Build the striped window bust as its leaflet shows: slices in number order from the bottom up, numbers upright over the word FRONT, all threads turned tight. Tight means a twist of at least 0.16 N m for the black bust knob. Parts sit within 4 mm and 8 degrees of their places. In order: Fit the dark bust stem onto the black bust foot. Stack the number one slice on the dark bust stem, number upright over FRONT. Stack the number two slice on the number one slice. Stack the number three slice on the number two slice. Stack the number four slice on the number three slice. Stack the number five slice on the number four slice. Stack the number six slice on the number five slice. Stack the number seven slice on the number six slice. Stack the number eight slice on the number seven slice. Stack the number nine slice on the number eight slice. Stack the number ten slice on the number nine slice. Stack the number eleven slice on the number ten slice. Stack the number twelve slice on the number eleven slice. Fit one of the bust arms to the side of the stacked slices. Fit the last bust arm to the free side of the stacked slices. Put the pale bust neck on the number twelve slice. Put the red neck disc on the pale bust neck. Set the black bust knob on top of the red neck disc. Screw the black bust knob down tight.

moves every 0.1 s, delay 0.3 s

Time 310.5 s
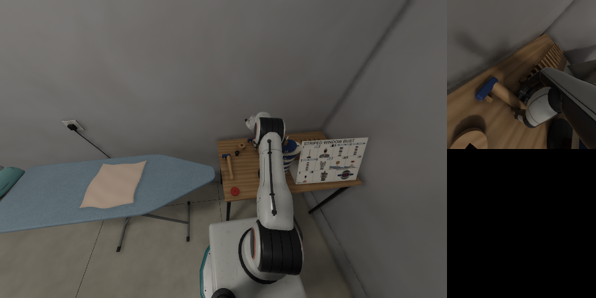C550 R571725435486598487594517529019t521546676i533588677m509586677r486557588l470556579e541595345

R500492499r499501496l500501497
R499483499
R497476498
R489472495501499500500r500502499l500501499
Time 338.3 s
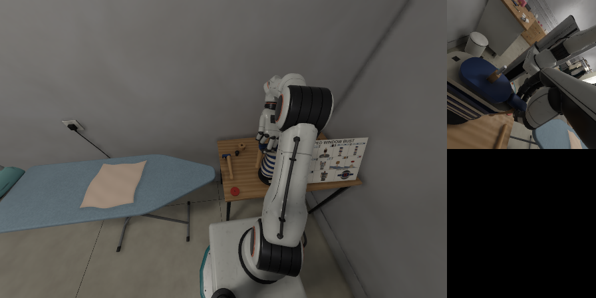C550 R555651377480598497505498400031t520541676i534593678m509594678r486561580l470555576e544551317

Rt501495500i500503500r500499503l501500503
Rt500498501r500497505l501500503
Rr500498507
Rl500500502
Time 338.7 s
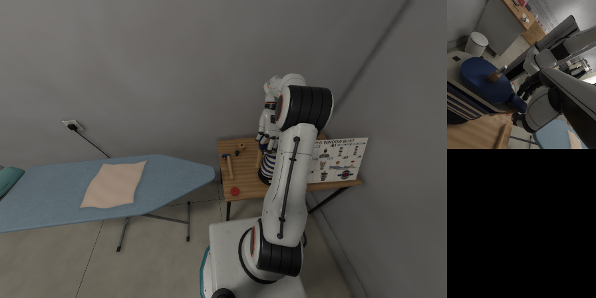C550 R555651377480598497505498400050t521532676i534604678m509602678r486559586l470555580e544551317

R501495499r500500503l500500502
R502490499r500500502
R503482500r500500501l501501501
R503474500
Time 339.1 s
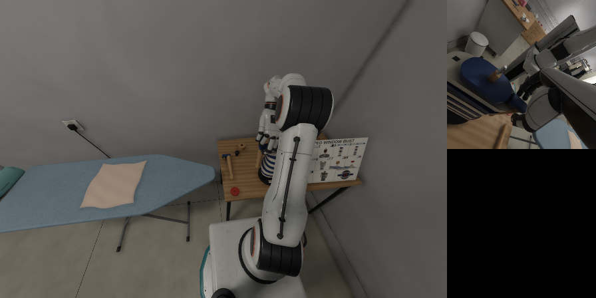C550 R555651377480598497505498400050t521531677i534602678m509602678r486557593l470555583e544551316

R501464501501499500500
R497459503501497500500
R484466508503492499500
R471478514505487498500
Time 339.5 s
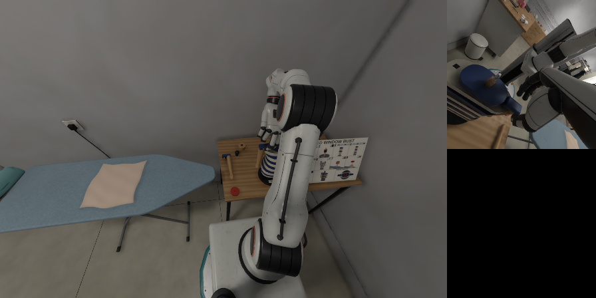C550 R556641377480598498505499400050t521531677i534602678m509602678r486557594l470555584e544549315

R464489516506484498500
R465497517506482499500
R468504516505482499500
R469511515504482500500
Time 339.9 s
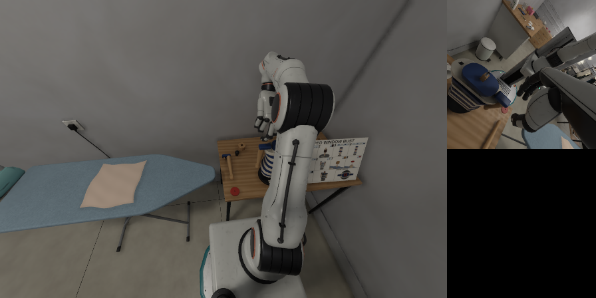C550 R548629383481598501519504402050t521531677i534602678m509602678r486557594l470556584e540547312

R471518514503482500500
R474523513503482500500
R476528512503481500500
R478532510502481500500
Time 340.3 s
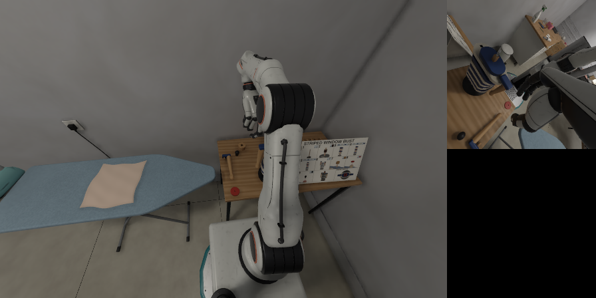C550 R534632390482598501545510411050t521531677i534602678m509602678r486557594l470556584e532548314

R480535507502482500500
R483537505502482500500
R485539503502481500500
R486541502502481500500
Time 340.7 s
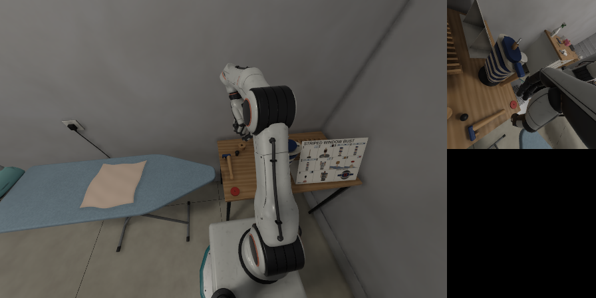C550 R524646395483599498569511428050t521531677i534602678m509602678r486557594l470556584e525551317

R488541500502482501500
R490541498502482501500
R493541497502482501500
R494541496503482501500
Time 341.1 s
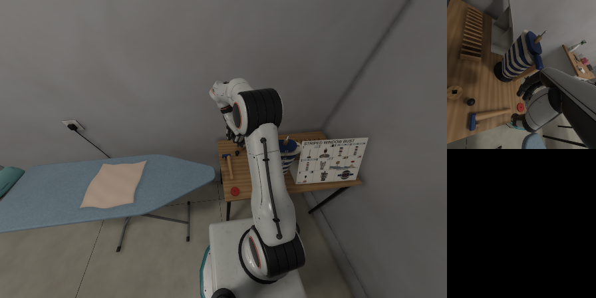C550 R517663397484599495586511451050t521531677i534602678m509602678r486557594l470556584e520554319

R497541495503482501500
R500541495502482502500
R503540496502482502500
R505537496502483502500
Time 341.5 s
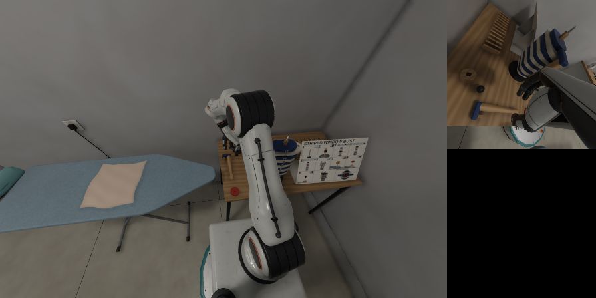C550 R514682396485599493596513477050t521531677i534602678m509602678r486557594l470556584e516556320

R504528496501487502500
R504517498501492502500
R503508499
R502503499501499500500
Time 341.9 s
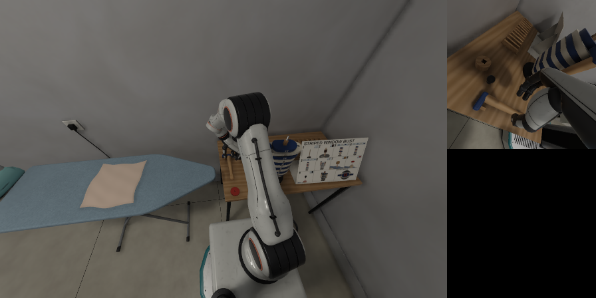C550 R514699395484598490599516503050t521531677i534602678m509602678r486557594l470556585e514559322

hold
hold
hold
hold
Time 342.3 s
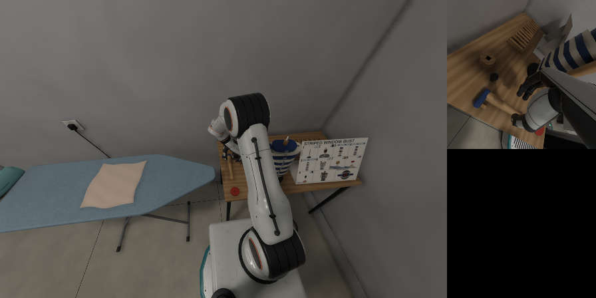C550 R515702395484598490598517508050t521531677i534602678m509602678r486557594l470556585e515559323

hold
hold
R502499499
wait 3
R500506499
R500515498
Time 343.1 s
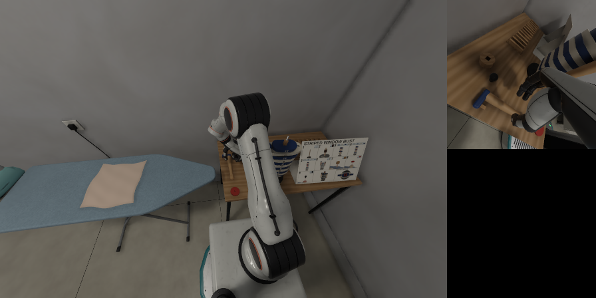C550 R515702395484598490598517508050t521531677i534602678m509602678r486557594l470556585e515559323

R500527497500499500500
R501534496
R500533497
R499527497501499501500
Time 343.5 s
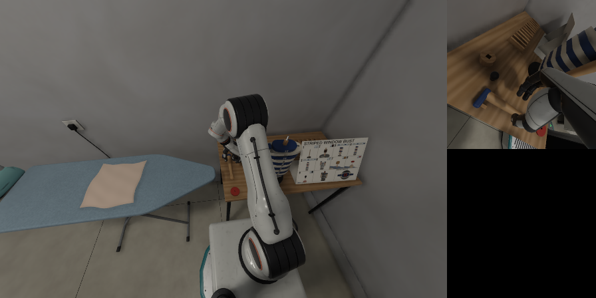C550 R515707394484598490598517508050t521531677i534602678m509602678r486557594l470556585e514561325

R498519497
R499514497
R499509499
R500505499
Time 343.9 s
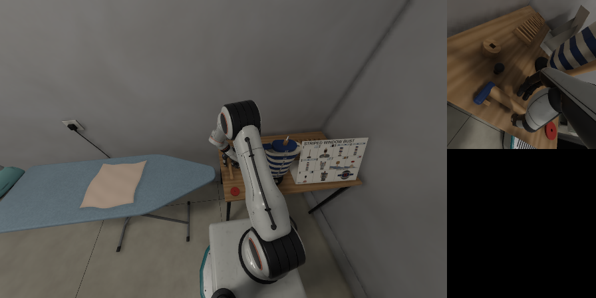C550 R515721393484598489598517510050t521531677i534602678m509602678r486557594l470556585e512569330

R500502499i500500501
hold
hold
hold
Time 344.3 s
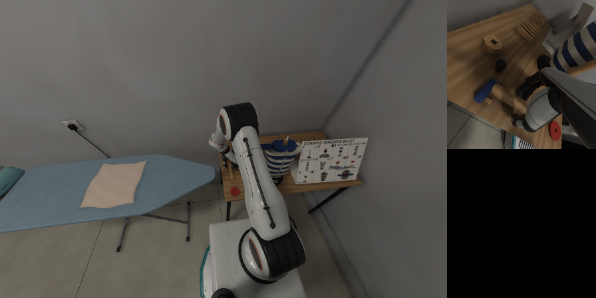C550 R514724393484598490598517510050t521531677i534602677m509602678r486557594l470556585e511572332

Rt500506500i500495500m500495500
Rt500511500i500489500m500489500
Rt500512500i500488500m500489500
Rt500511500i500488500m500488500
Rt500502499i500499499m500499499
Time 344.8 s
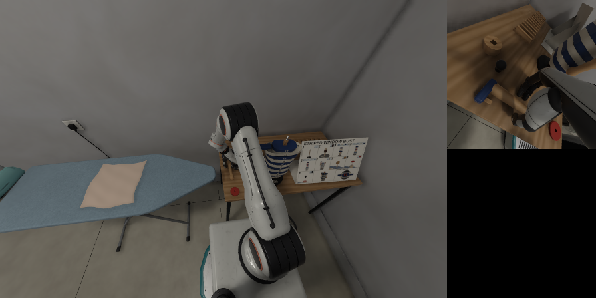C550 R514724393484598490598517510044t521534677i533599678m509599678r486557594l470556585e511572332

Rt501511497i499495498m500496498r500500497l500500498
Rt502523492i498490496m500492496r500500496l500500496
Rt503529490i498485496m499487495r500500496l501501496
Rt503527490r500500496l501501496
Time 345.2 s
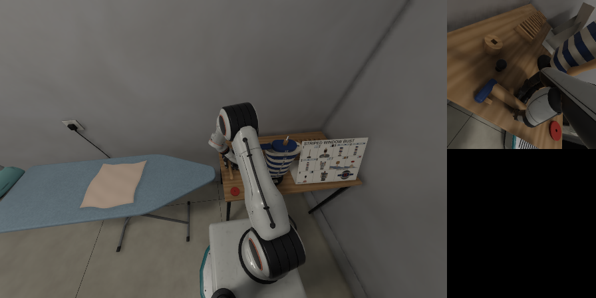C550 R514724393484598490598517510024t521544676i533589678m509589677r486557594l470556584e511572332

Rt503528490i498484495m499486494r500500496l501501496
Ri498484495r500501496
Rr500501496l500501497
Rr500501496l500501497
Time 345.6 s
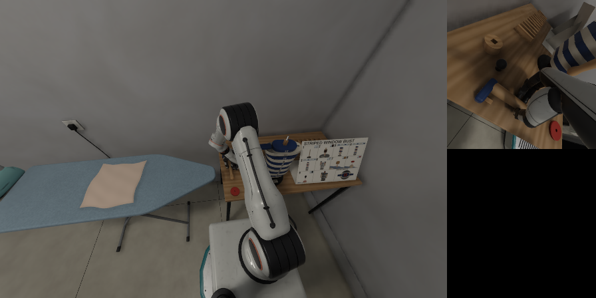C550 R514724393484598490598517510020t521547675i533588678m508588677r486557588l470557579e511572332

hold
R501497499r499501497l500501497
R501494499
R501488499r500502498l500501498
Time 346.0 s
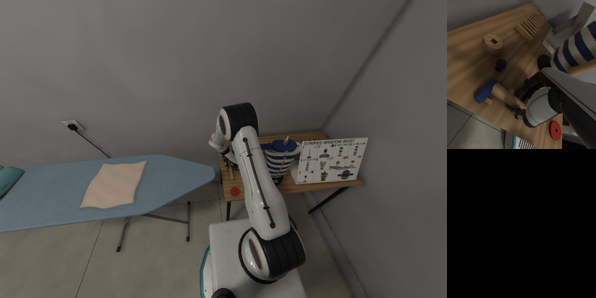C550 R514724393484598490598517510020t521547676i533588678m508587676r486558583l470558575e511572332

R500481498
R500475493500501501500
R499473483r499502499
R499475471499502502500
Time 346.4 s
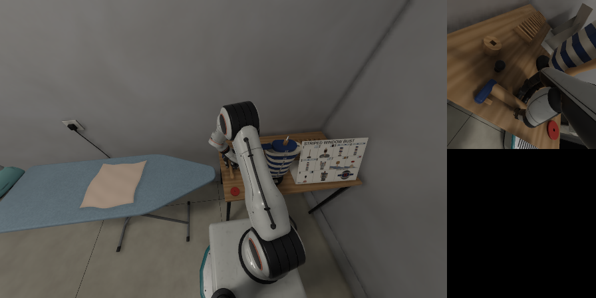C550 R514721392484598490598517510020t521547676i533588678m508587676r486559580l469559572e511570331

R498476460499503504500
R499476453498503505500
R501476451497501506500
R505477452495500508500
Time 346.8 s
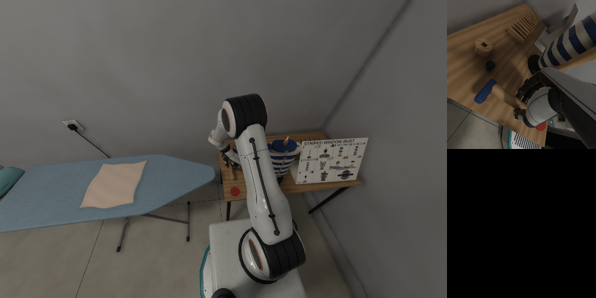C550 R513710383481598490598520507020t521547676i533588678m508587676r486561580l469559572e513560323

R509478452494499510500
R513478454493497511500
R517478457492495513500
R521479463493494516500
